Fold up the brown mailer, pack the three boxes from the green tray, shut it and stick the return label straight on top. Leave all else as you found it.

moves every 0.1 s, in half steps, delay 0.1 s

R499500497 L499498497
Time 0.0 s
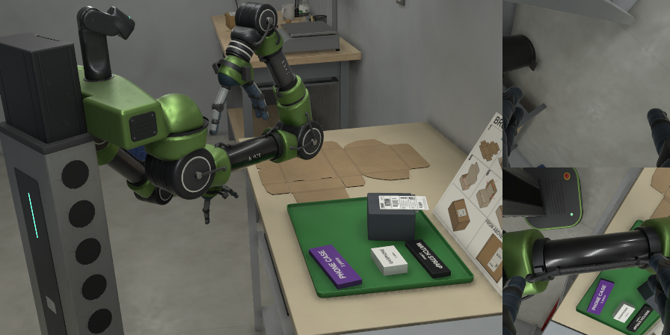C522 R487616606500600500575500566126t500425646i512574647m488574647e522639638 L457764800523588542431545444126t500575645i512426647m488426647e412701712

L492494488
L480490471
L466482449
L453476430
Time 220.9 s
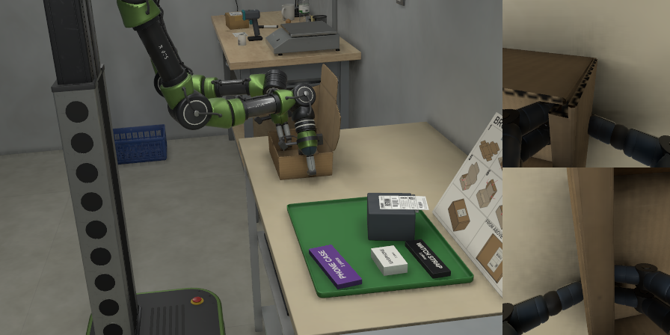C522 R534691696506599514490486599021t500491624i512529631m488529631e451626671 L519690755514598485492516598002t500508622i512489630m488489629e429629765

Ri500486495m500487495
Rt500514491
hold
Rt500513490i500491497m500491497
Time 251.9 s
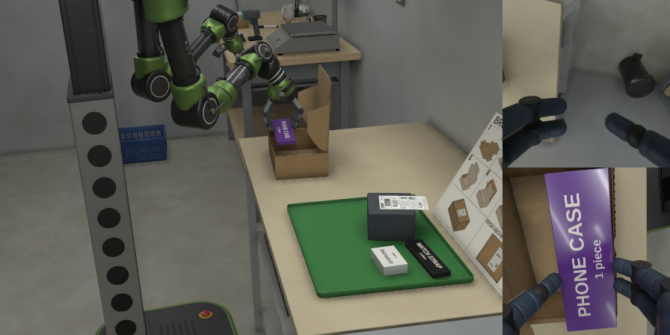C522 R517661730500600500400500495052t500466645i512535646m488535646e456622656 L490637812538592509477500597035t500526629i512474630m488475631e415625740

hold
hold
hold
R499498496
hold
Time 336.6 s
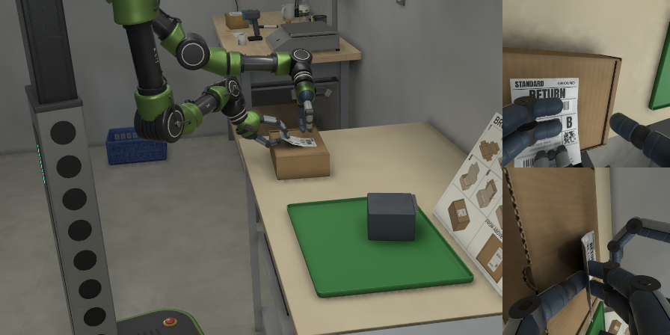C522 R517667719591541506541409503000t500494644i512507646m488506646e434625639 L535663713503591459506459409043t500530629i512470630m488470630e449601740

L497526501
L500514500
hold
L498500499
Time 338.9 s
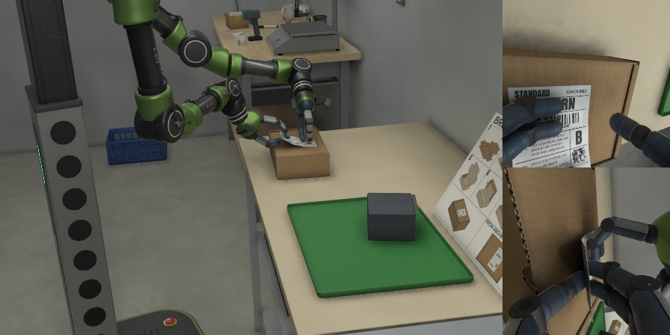C522 R517667719591541506541409503000t500494644i512507646m488506646e434625639 L535670713503591459506459409043t500530629i512470630m488470630e451599740

L498512499
L498512499
L496512498
L496514498i500499501
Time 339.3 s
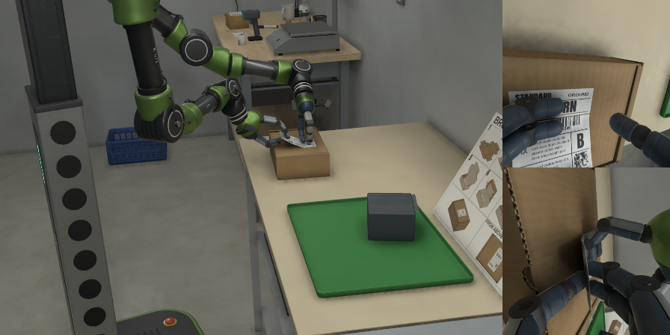C522 R517667719591541506541409503000t500494644i512507646m488506646e434625639 L535671714503592460507460409042t500530629i512472629m488471630e452598740

L494516498i500498502m500499501
L493516497m500498501
L491516496i500497503
Li500496503m500497502
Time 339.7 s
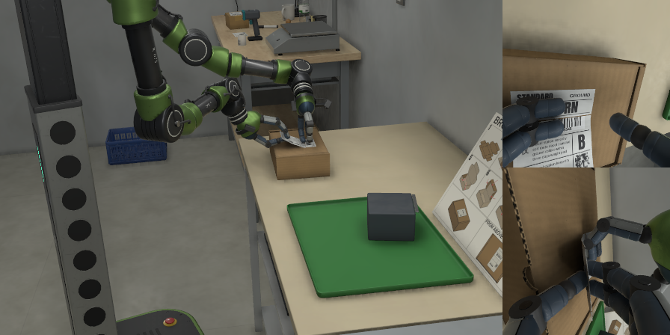C522 R517667719591541506541409503000t500494644i512507646m488506646e435625639 L535671714504592462507461408041t500530629i512473629m488472630e452598740

L489518495495502502500
Rt500509496i500487494 Li500495503m500496502
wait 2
R498498499t500505498i500493497m500493497 Li500494503m500495503
R498494499t500501500i500500499m500499500
R500492500t500499500i500502500m500502500
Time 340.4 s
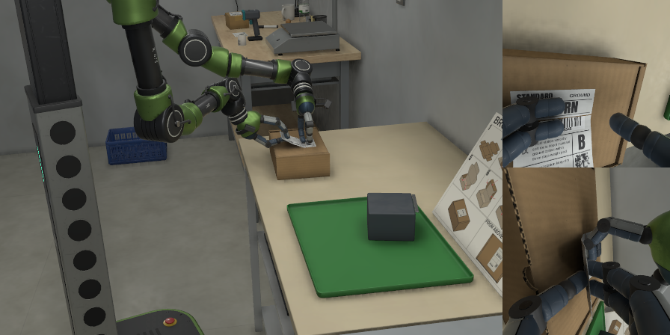C522 R517667719591541506541409503000t500494645i512507646m488506646e435625640 L535671714504593462507462408041t500530629i512472630m488472630e451598740

R500488500t500497500i500503500m500503500 Lm500494503
R500488500t500496499i500504500m500504499 Li500493503
R498488499t500492499i500508500m500508500
R498490499t500487499i500511500m500511500
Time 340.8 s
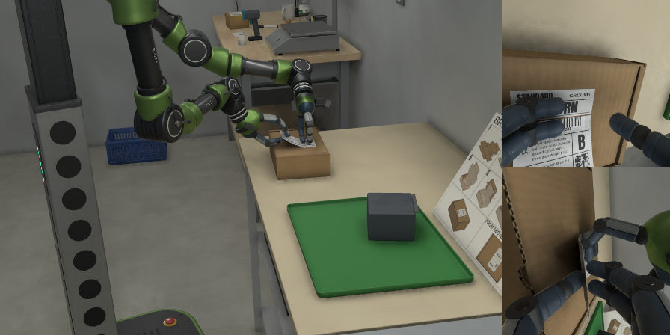C522 R517666719591541506541409503003t500489646i512510646m488509646e435625639 L535671714504593462507462408041t500530629i512472630m488472630e451599740

Rt500487499m500510501 Li500493503m500493503
R494494500t500491499 Li500492503
R487496499t500495499 Lm500493503
R481498499500500500500 L490518498
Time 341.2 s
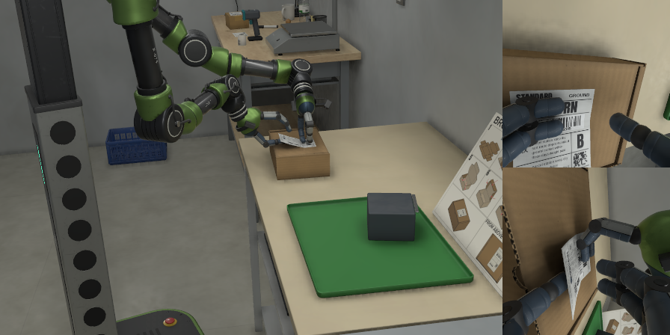C522 R517665719591541506541409503028t500475645i512520646m488520646e435625639 L535671714504593462507462408042t500530629i512472630m488471630e451599740

R475500498t500500499i500501500 Li500492504
R470500498t500501499
R467500497t500503499 L490516498m500493504
Rt500503499 Li500491504
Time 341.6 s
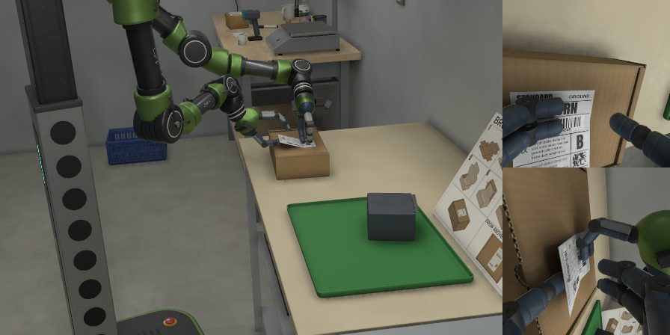C522 R516664719592540506540408502031t500473645i512521646m488521647e434625639 L535671714503593462507462408042t500530629i512472630m488471631e451599740

Rt500505499 L490514498m500493503
Rt500505499 Li500491504
Rt500505499 Li500491504
Rt500505499
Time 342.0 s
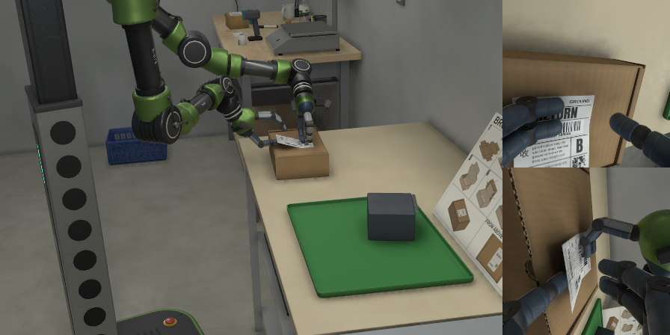C522 R513664719592540506540408502029t500475646i512521646m488521647e433625638 L535671714503592462507462408042t500530629i512471631m488470631e450599740

Li500490504
Rt500504499
Li500490503
hold
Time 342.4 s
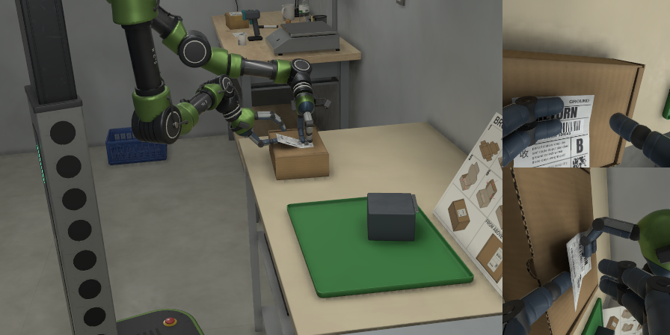C522 R513664719591540506540408502026t500478646i512521646m488521647e433625637 L535671714504592462507462408043t500530629i512471631m488470631e451599740

hold
R500500500
R504500500
R510500502
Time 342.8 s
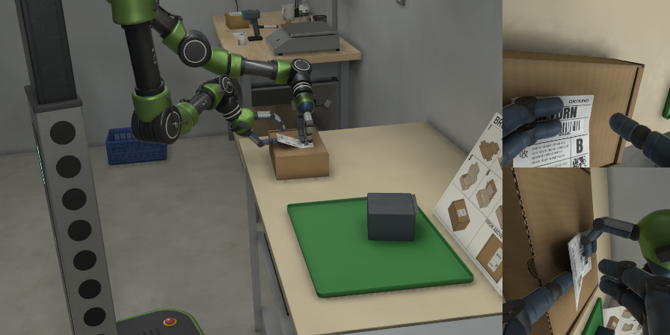C522 R513664719591540506540409502025t500479645i512521646m488521647e433625637 L535671714504592462506461408043t500530629i512471631m488470631e451599740

R513500501 Lm500494502
Rt500499500 L492518499
hold
R502500501t500498501
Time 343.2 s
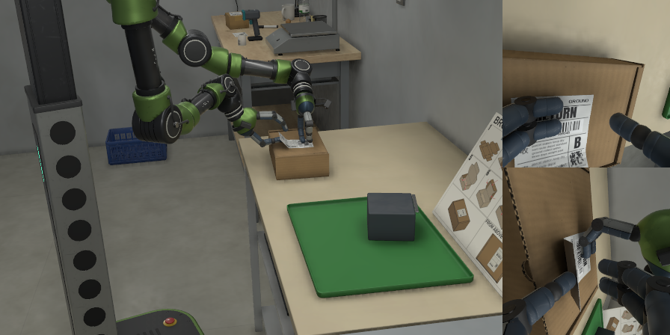C522 R514664719591541506541409503023t500481644i512521646m488521647e434625638 L535671713504592461506461408043t500530629i512471631m488470631e451599740

Rt500498501
Rt500497501
hold
Rt500496501
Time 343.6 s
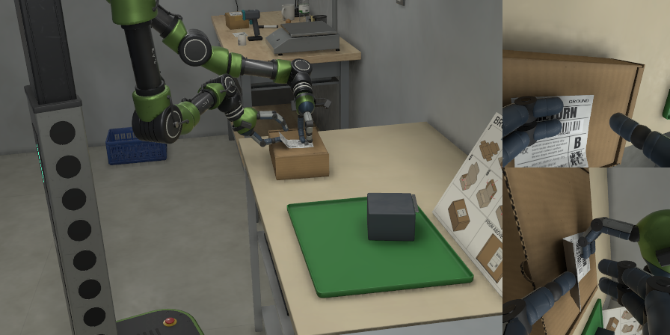C522 R514664719591541506541409503024t500480645i512521646m488521647e434625638 L535671713504592462506462408043t500530629i512471631m488470631e451598740

Li500490503
Lm500495502
Rt500496501 L490512498
L490504498
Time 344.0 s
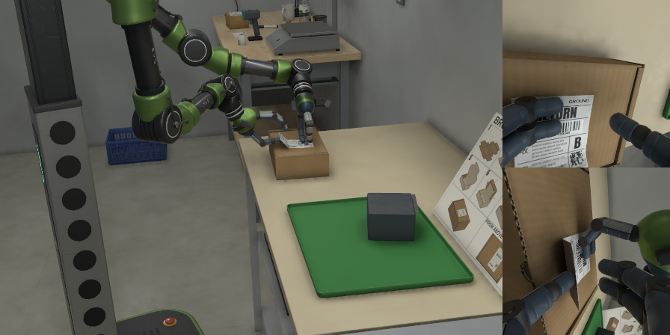C522 R514664719591541506541409503025t500479645i512521646m488521647e434625638 L535671713504592462506462408043t500530629i512471631m488470631e451598740

L491492501
Rt500497501 L490482502496502505500i500491503
R502498501t500498501 L493484501
R504496502 L496488500i500497501m500503499
